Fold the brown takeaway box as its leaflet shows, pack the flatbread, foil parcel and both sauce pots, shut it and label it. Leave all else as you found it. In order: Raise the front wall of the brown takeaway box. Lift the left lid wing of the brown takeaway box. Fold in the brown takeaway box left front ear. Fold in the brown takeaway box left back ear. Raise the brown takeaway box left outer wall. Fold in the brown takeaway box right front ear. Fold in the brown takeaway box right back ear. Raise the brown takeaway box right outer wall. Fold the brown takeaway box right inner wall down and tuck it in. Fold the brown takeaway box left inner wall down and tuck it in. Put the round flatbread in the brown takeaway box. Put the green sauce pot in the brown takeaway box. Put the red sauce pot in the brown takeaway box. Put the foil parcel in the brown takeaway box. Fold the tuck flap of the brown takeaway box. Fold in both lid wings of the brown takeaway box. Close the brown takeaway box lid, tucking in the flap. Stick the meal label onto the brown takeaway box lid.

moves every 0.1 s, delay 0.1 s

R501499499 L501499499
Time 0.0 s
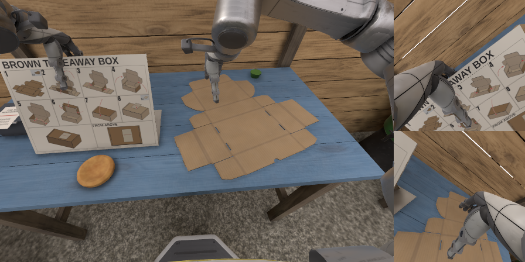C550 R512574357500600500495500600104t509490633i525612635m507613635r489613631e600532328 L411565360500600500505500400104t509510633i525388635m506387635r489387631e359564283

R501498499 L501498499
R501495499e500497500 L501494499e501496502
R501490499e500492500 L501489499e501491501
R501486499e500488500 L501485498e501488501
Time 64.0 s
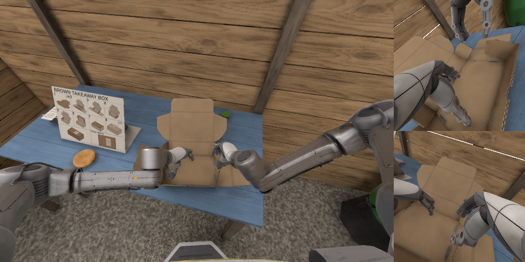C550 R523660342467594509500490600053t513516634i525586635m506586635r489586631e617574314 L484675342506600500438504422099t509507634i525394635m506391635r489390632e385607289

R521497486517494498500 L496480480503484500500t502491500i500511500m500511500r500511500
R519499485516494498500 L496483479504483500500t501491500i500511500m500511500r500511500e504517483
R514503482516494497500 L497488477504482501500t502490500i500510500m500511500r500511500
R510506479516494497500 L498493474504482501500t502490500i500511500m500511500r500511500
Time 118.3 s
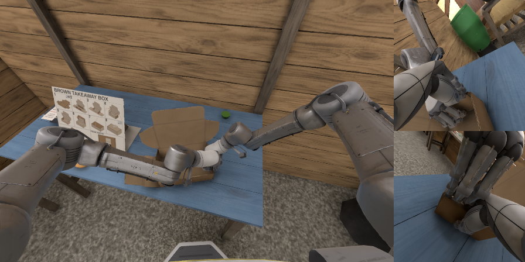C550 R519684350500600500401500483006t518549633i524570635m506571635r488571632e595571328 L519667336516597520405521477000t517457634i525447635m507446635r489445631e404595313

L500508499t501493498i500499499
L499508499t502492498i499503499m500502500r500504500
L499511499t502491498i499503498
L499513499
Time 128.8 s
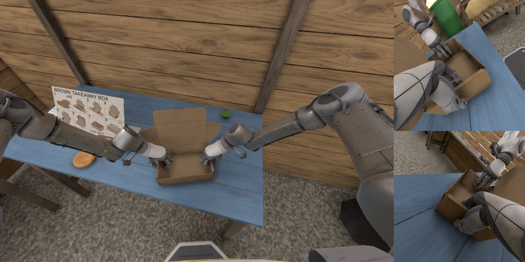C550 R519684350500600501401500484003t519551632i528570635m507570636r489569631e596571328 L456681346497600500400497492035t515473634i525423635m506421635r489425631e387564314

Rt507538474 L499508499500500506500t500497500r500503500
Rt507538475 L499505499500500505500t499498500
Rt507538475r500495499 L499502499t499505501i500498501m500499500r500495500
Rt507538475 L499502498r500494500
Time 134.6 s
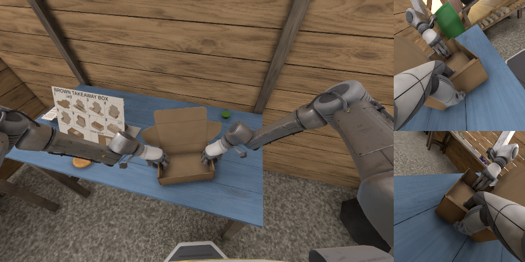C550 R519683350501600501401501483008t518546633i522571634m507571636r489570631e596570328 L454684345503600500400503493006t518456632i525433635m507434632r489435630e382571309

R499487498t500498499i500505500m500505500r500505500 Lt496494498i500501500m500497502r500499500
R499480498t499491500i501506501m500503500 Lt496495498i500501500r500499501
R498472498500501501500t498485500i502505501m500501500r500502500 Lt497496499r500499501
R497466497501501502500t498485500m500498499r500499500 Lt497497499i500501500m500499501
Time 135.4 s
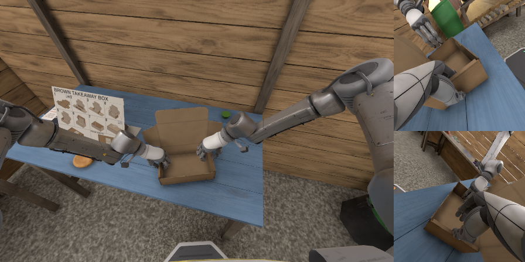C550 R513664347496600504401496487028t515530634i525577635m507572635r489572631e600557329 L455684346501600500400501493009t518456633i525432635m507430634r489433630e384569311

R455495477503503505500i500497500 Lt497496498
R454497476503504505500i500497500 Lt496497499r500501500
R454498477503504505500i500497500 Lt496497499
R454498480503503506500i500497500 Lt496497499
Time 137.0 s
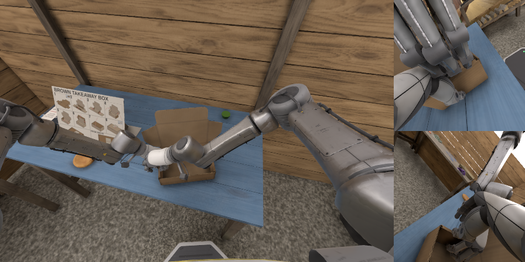C550 R456662332479597515402479499024t515530634i525571635m507571635r489570631e567576334 L455684346500600500400500493008t518456633i525432635m507431634r488434631e385569311

R502503499t501505500i500495500m500496500r500496500 L501499499t497497499
R503504500t501505500m500496500r500495500 Lt497496499i500503499
R503504500t501504500i500495500m500495500r500496500 Lt497498499i500501499
R503505499500501500500t501504500i500495500m500495500r500495500 Lt497498499
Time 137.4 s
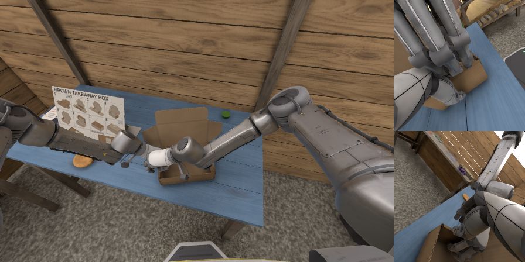C550 R457663332479597516402479499015t516535634i525566635m507567635r489566631e568578333 L455684346500600500400500493008t518456633i525433635m507431634r488434631e385569311

R503506499t501504500i500495500m500495500r500495500 Lt497498499i500501500
R502506499t501504500i500495500m500495500r500496500 Lt497498499
R501506499t501504500i500495500m500495500r500495500 Lt497498499
R501507499t501504500i500495500m500495500r500495500 Lt497498499
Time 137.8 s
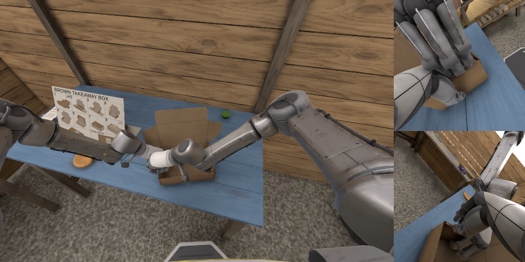C550 R457666332479597516402479500004t517540634i525560636m507561635r489560631e568580332 L455684346500600500400500493009t517456633i525432635m507431634r488434631e385569311

R501508499t501504500i500495500m500495500 Lt497497499
R501507499t501504500r500497500 Lt497497499
R501507499t500499500i500498499m499500500r500498500 Lt497496499
R501509499t500505498i499495498m499498499r500495500 Lt497496499
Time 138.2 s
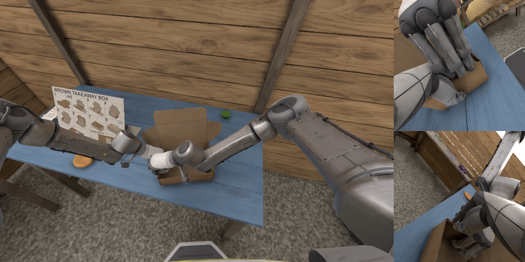C550 R457669333479597516402479500000t517544634i525556636m507557636r489556631e568583332 L455684346500600500400500493010t517457633i525432635m507431634r488434631e385569312

R501511499t500506498 Lt497496499
R501512499t500506498m500498499 Lt497495498
R501514499t500506498 Lt500493498i499503499
R501515499 Lt500493498
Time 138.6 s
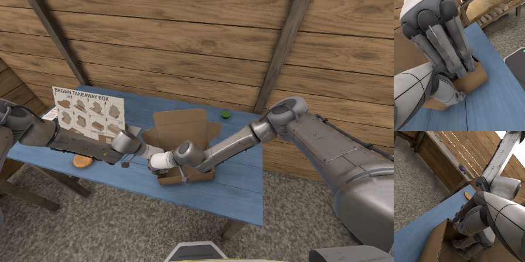C550 R457669333479596516402479499000t517543634i525556636m506557635r489551631e568585332 L454684346500600500400500493010t517457634i525433635m507431634r488435631e385569312

R501515499 Lt500493498
R502516499 Lt500493498
Lt500493498
Lt500493498
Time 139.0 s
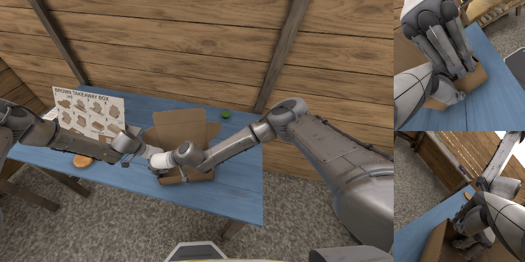C550 R457669333478596516402478499000t517543634i525557636m506557634r489551631e568585332 L454684346500600500400500493008t517457634i524434635m507431634r488435631e385569313

Lt500493498m500501500
Lt500493498
Lt500493498
Lt500493498
R501508499t500503499i499497499m500499500 L501498500t500497499i500501500
R502495499t500499500i500499500m500499500 L501497500t500500499i500501500
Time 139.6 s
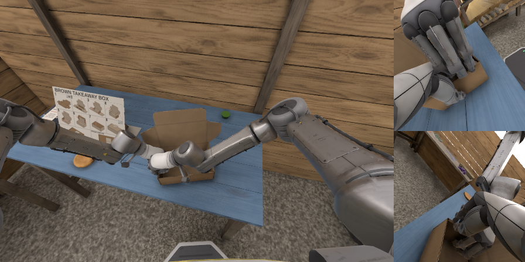C550 R457669333478596516402478499000t517543634i525557636m506557634r489551631e569585332 L454684347500600500400500493008t517457634i524434635m507432634r488435631e385569313

R506485499499502499500i500501500m500501500r500501500 L501496499t500501500i500499500m500499500r500499500
R513478499499504500500m500502500 L501494499t500501500m500498500
R526478499498508500500t499495500i500508500m500506500r500508500 L501492498t500501500i500498500r500498500
R538484500497513501500t499495500m500506500e535488497 L501491498t500501500m500498500r500498500
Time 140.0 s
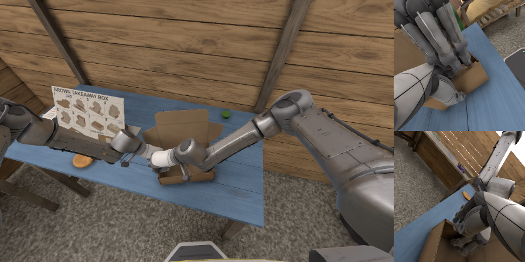C550 R461664332480597515402479503000t517542634i525557636m506558634r489552631e572579332 L455683345500600500400500493010t517458634i524432635m507431634r488434631e385567311

R547490502496515501500t499491501i500510500m500508501r500511500e543495491 L501487498t499505500i500495500m500495500r500495500
R550493502495516500500t498490501i500510500m500509501r500510499e546498487 L501480499t498512500i500491500m500491500r500492500
R550494502494517500500t498490501i500509500m500509501r500513500e546498484 L501472500t497516500i500488500m500489501r500490500
R550494502495517500500t499494500r500510500e545496482 L500466499t497516500i500488500m500488501r500489500
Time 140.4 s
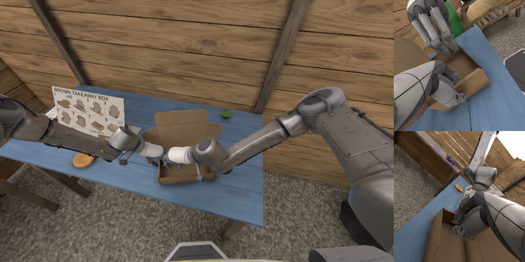C550 R476659333482597514405479521014t516535634i525566636m506565635r489562631e589576329 L455678345500600500400500493017t517461634i524429635m507427634r488430631e383562312

R550494501496516501500t500498500e545498478 L500467499t498512500i500491500m500491500r500491500
R549494501498516503500m500501500e545502473 L501474499t499507500m500495500
R548494501501514505500m500501500r500501500 L500484499i500499500m500499500
R546494500504512508500 L500492499i500501500m500502500
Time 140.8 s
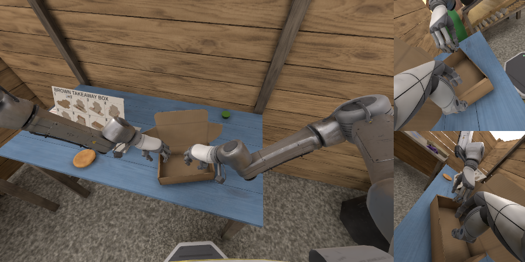C550 R500656334483598512415479549029t515528634i525573636m506573636r489574631e610575319 L455664346500600500400500493050t514480634i524415635m507413635r488417631e382550312

R543495500506511511500 Lt500501500i500502500
R543495500508510512500e544523439 Lm500503500
R543495500509509512500e539521435
R542495500510509512500e532523431 Lm500502500
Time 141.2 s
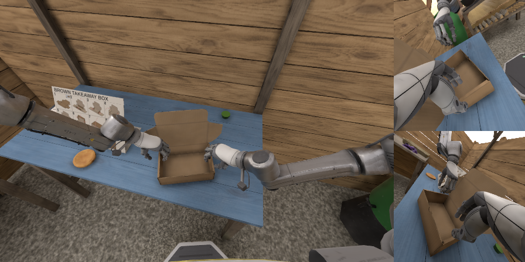C550 R519653335472593523429464560029t515528634i525573636m506574636r489574631e631583296 L454662346500600500400500493049t513481634i524416635m507415635r488416631e381548312

R542496499510510512500e525523430
R543496499510510512500e518519433
R542497500509509512500e514509447
R539499500508509511500e511496468
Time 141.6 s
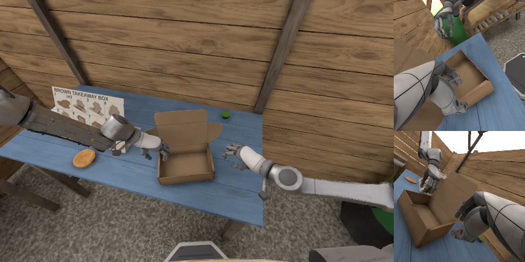C550 R537650336461582541446443562029t515528634i525573636m506574636r489574631e643590267 L454662346500600500400500493049t513481634i524416635m507417635r488416631e381549312

R531499500507507509500e508490486
R521498500505505506500
R512499500502503504500
hold
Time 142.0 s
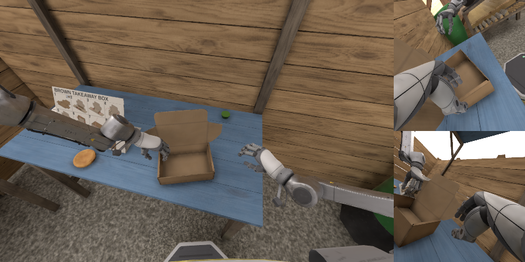C550 R551649337455572553462431561029t515528634i525573636m506574636r489574631e647587257 L454662346500600500400500493049t513481634i524416635m507417635r488416631e381549312

R500499499
hold
hold
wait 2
R499499500 L499499499
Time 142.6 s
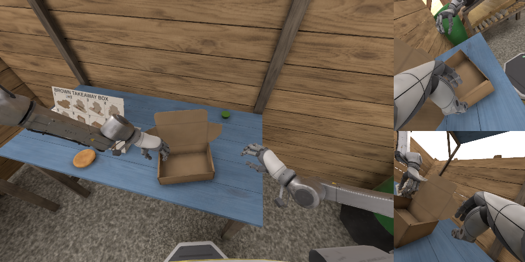C550 R552648337454571554463430561029t515528634i525573636m506574636r489574631e647587257 L454662346500600500400500493049t513481634i524416635m507417635r488416631e381549312

hold
hold
hold
L495499496500497500500t499504500i500497500m500496500r500496500
L491497492500494500500t499507500i500493500m500493500r500492500
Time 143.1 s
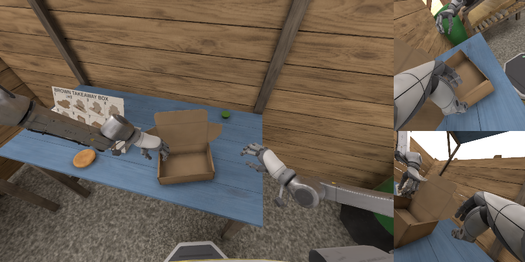C550 R552648338454571554463430561029t515528634i525573636m506574636r489574631e647587257 L454662346500600500400500493049t513481634i524416635m507417635r488416631e381549312

L485496486500489500500t498510500i500490500m500490500r500490500
L480495483500486500500t498511500i500489500m500489500r500489500
L475495480500484500500t498511499i500489500m500489500r500489500
L471495481500482501500t498511499i500489500m500489500r500489500
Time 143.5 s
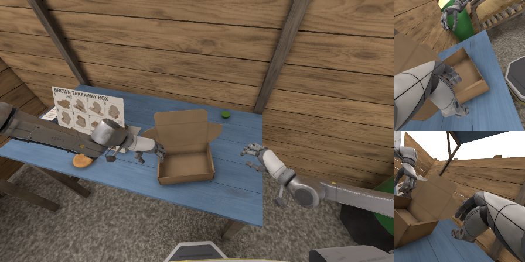C550 R552648337454571554463430561029t515528634i525573636m506574636r489574631e647587257 L448661341500600500403500478069t512491634i524406635m507407635r488406631e373548305

L466495485499482500500t498511500i500489500m500489500r500489500
L461496489499482499500t498511500i500493501m500489500r501490500
L457498493500482499500t499508499i500493500m500491500r501492500
L454499495500482500500i500496499r500495500
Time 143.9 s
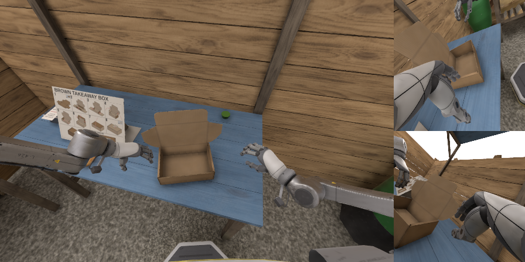C550 R552648338454571554463430561029t515528634i525573636m506574636r489574631e647587258 L436659335500600499411499455094t510504634i525393635m507394635r488393631e360549288

L453498495500482499500
L453498496501482499500t500501500
L453498496501482499500
L453498496500482499500
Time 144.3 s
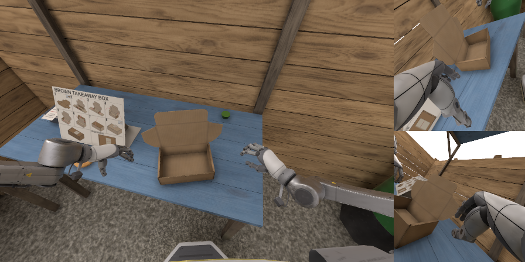C550 R552648338454571554463430561029t515528634i525573636m506574636r489574631e648587258 L414658333502600499429500430104t509510633i524392636m507387635r488387631e351550269

L453498496500482499500
L453498496500482500500
L454498495500482500500
L454499496500482499500
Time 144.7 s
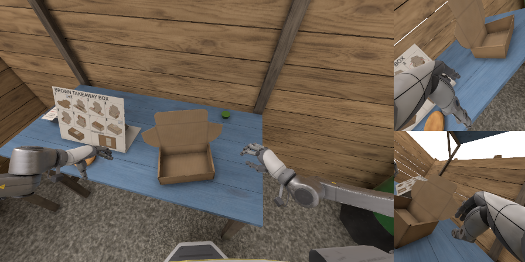C550 R552648338454571554463430561029t515528634i525573636m506574636r489574631e648587258 L393657332504600499451501413104t509510633i524393636m507387635r488387631e346550254

L458500500501482499500
L462501505501482500500
L470503512500482500500
L478505519500482500500
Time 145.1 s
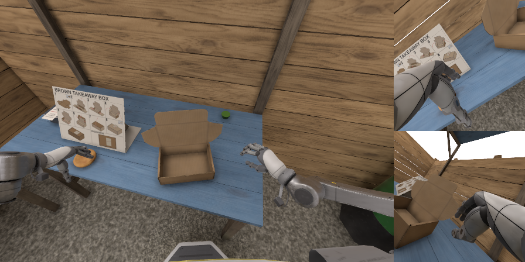C550 R552648338454571554463430561029t515528634i525573636m506574636r489574631e648587258 L374657333505600501476502403104t509510633i524393636m507387635r488387631e345552244

L484507524500482500500
L486509526500482500500
L487509527500482500500
L487508527500482500500e505515521
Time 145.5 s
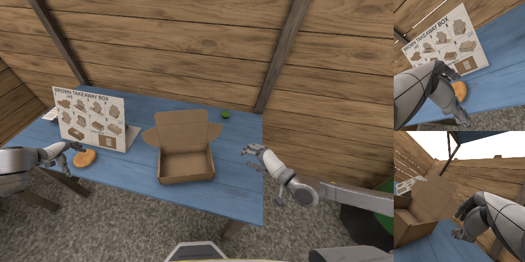C550 R552648338455571554463430561029t515528634i525573636m506574636r489574631e648587258 L365661342506600501504501400104t509510633i524393636m507387635r488387631e346557249

L487507527500482500500e506514523
L487508527500482500500
L489510526500483500500
L490512524500485501500
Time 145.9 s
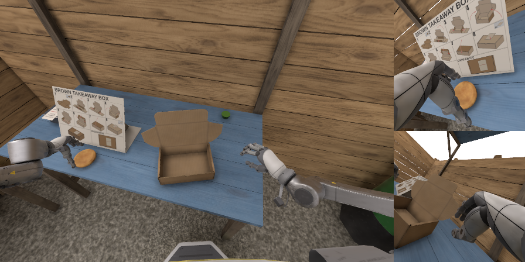C550 R552648338455571554463430561029t515528634i525573636m506574636r489574631e648587258 L358665354507600502531500405104t509510633i524393636m507387635r488387631e348564257

L492518518500489501500
L496522512500492501500
L500520505
L501515502
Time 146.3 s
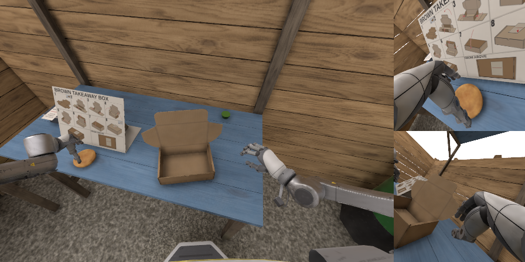C550 R552648338455571554463430561029t515528634i525573636m506574636r489574631e648587258 L354673362507600503548499412104t509510633i524393636m507387635r488387631e352573264

L502508500
L502502499500500500500
L501499499
hold
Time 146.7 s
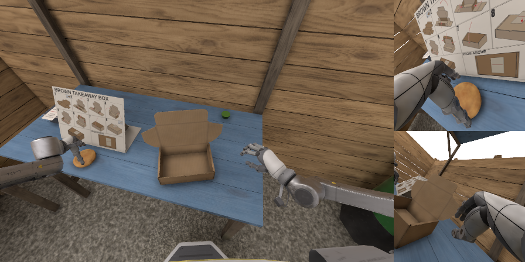C550 R552648338455571554463430561029t515528634i525573636m506574636r489574631e648587258 L354677363506600503549499413104t509510633i524393636m507387635r488387631e353577265

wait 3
L501498499
hold
hold
L501499499
hold
Lt499509497i501491497m499487498r499487496
hold
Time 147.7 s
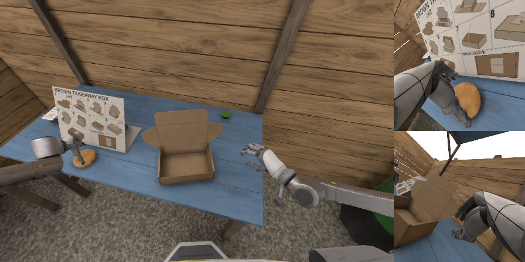C550 R552648338454571554463430561029t515528634i525573636m506574636r489574631e648587258 L355677363506600503549500413104t509510633i524393636m507387635r488387631e353577265

Li501491497m500488498
Li501490496
Li501490496
Li501492496
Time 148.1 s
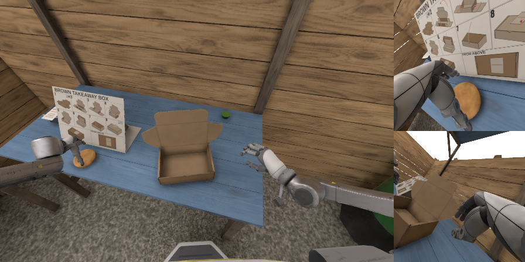C550 R552648338455571554463430561029t515528634i525573636m506574636r489574631e648587258 L355677363506600503549499413104t508519630i525382633m506373633r487374628e353577265

Li500496498
hold
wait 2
L499507499
L497515499
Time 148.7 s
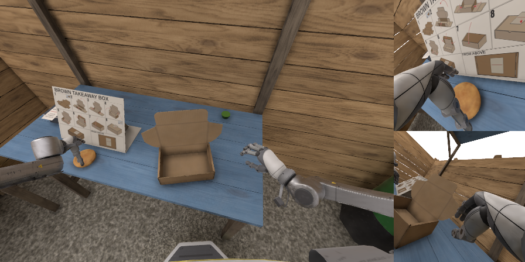C550 R552648338455571554463430561029t515528634i525573636m506574636r489574631e648587258 L354677363506600503549500413104t508519630i526377630m506372633r487374628e353577265

L497518499
L498516499
L500514499e506511505
L501511499
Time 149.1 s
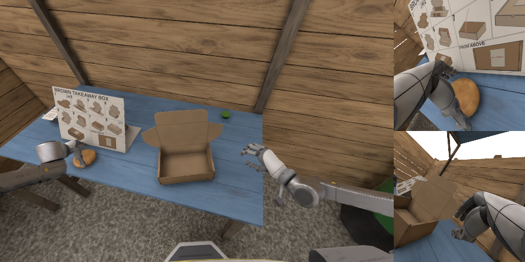C550 R552648338455571554463430561029t515528634i525573636m506574636r489574631e648587258 L353685363507600503549499413104t508519630i526376630m506372633r487374628e356583266

L501508499
L500505499
hold
hold
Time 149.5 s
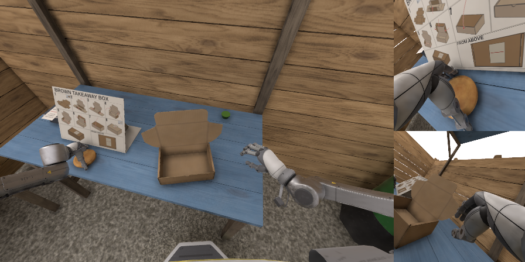C550 R552648338455571554463430561029t515528634i525573636m506574636r489574631e648587258 L353689363506600503549499413104t508519630i526376630m506372633r487374628e357586267

hold
Lt502486504i499514505m500518502r501516504
Lt503482504i499518505m500522502r501520504
Lt503481503i499518504m500523502r501520503
L501501498t500498501i500504501m500515501r500513500
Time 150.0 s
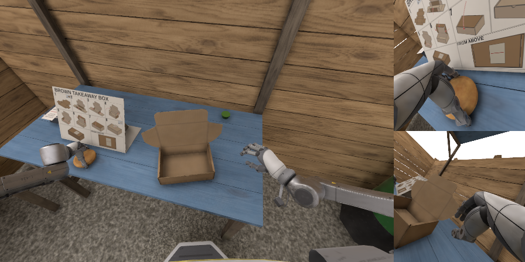C550 R552648338454571554463430561029t515528634i525573636m506574636r489574631e648587258 L353688363506600503549500413104t509508633i525390635m507387634r488390631e357586267

Lt500493502i500500501m500501501r500501500
Lt501489503i500500501r500501500
Lt501487503
Lt501490502i500502501r501501500
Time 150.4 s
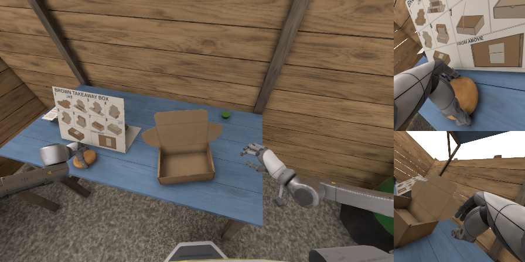C550 R552648338454571554463430561029t515528634i525573636m506574636r489574631e647587258 L353688363506600504549500413102t509508633i525391636m507389635r488392631e357587267

Lt500491502
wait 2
L500496499
L501489498
L504479495501501500500t500493501m500501500r499502501
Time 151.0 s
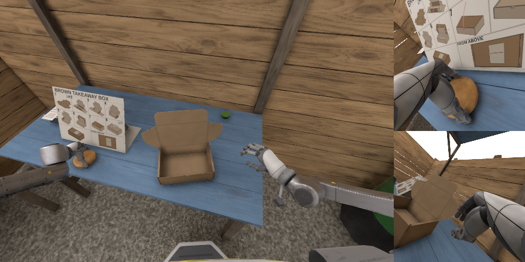C550 R552648338454571554463430561029t515528634i525573636m506574636r489574631e647587258 L353688363506600503549500413100t509506634i525392636m507388635r489392631e357586267

L510472490501502500500
L520470483500505500500
L529471477500507499500t500494501r500501500
L534474472500509499500t500494501
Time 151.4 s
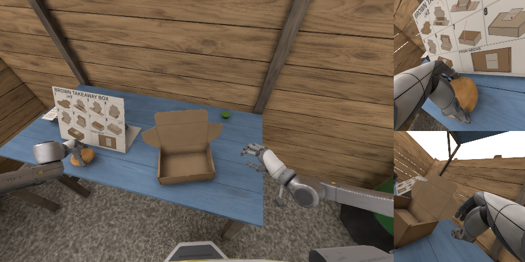C550 R552648338454571554463430561029t515528634i525573636m506574636r489574631e648587258 L358678359506600504545501411099t510505634i525392636m507389635r488392631e352578262

L538476470500511499500t499494501e491477485
L540476470500513499500t499494500i500502500m500501500e492475486
L540477470500515499500t499495500
L541479470500518499500t499495500r500502500
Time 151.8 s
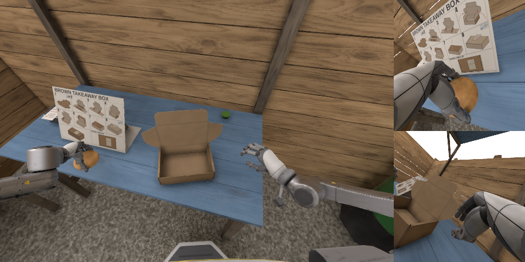C550 R552648338454571554463430561029t515528634i525573636m506574636r489574631e648587258 L374667347507600504531501405098t510505634i525392636m507389635r488392631e348567254

L542480471500519500500t499494501
L544482472500519500500t499493502i500499500
L546484475500520499500t499493502r500501500
L548488481500519499500t499493501
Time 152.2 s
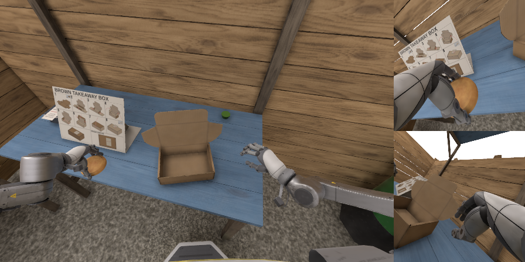C550 R552648338454571554463430561029t515528634i525573636m506574636r489574631e648587258 L392658335507600503505502400098t509505633i525394637m507390635r488394631e346560248

L548492488500519500500t499495500i500501500r500502500e503503514
L549496498500519500500t499496500e505508524
L549500507500518500500t499496500i500502500e508514532
L549501511499517500500t499495500i500503500m500502500r501503501e510515536
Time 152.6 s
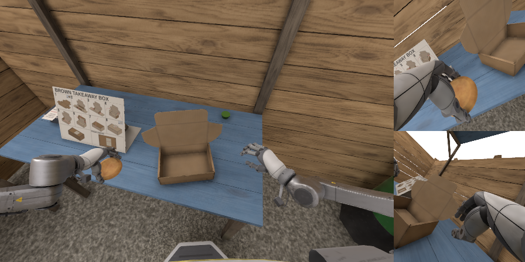C550 R552648338455571554463430561029t515528634i525573636m506574636r489574631e648587258 L413655330507600501476503403097t510504634i525392636m507389635r488393631e347561253

L549501512499517500500t499495500e512513538
L549501512500518500500t498494501m500503501e516512541
L548501512500518500500t498494501r500501500e519508544
L548501512500517500500t498494501m500501500e522506545
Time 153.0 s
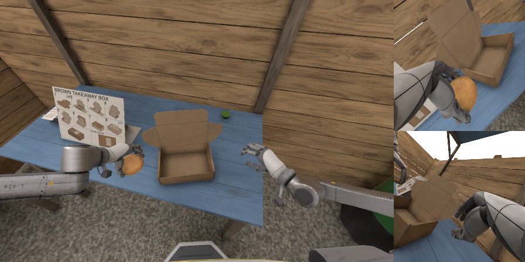C550 R552648338455571554463430561029t515528634i525573636m506574636r489574631e648587258 L434656335506600498451501413096t510504633i525393636m507390635r489394631e352568270

L548501512500517499500t498494501
L548501512500517500500t498494501r500502500
L548501512500517500500t498494500m500502500
L548501512500517500500t498494500
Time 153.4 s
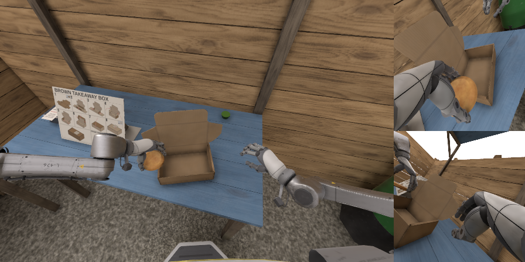C550 R552649338455571554463430561029t515528634i525573636m506574636r489574631e647587258 L455658340505600496430501428096t510503634i525393636m507390635r489394631e363570289

L548501512500517500500t498494500
L546501511500516500500t498495501i499503501e543486545
L542500510500515500500t498495501e544483541
L531499508500511500500t498495501r500502501
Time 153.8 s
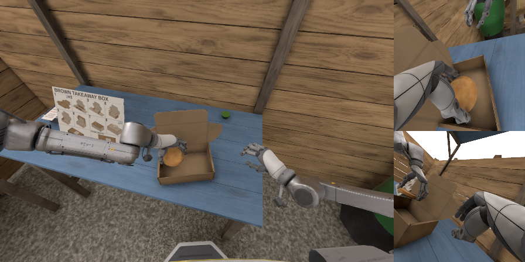C550 R552648338455571554463430561029t515528634i525573636m506574636r489574631e647587257 L476659346504600494414500449095t510503634i525393636m507390635r488394631e380567309

L519499505500507500500t498494500
L509499501t498494500
Lt498494500r501501500
Lt498494500
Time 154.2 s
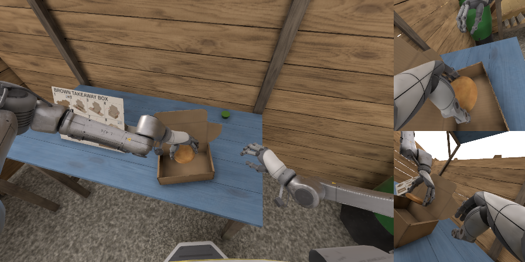C550 R552648337454571554463430561029t515528634i525573636m506574636r489574631e647587257 L486659349503600494408500460095t510503634i525394636m507391635r488394632e390562317

Lt498494501
Lt498494501r500501500
Lt498494501i500503500
L499499499t498494500
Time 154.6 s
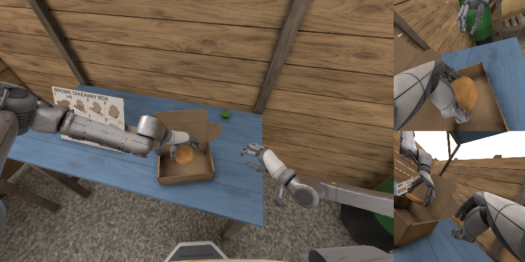C550 R552648338454571554463430561029t515528634i525573636m506574636r489574631e647587257 L486659349503600494409500459094t510503634i525394636m507391635r489394631e390562317

Lt498494500
Lt498494501
Lt498494501r500502500
Lt498494501
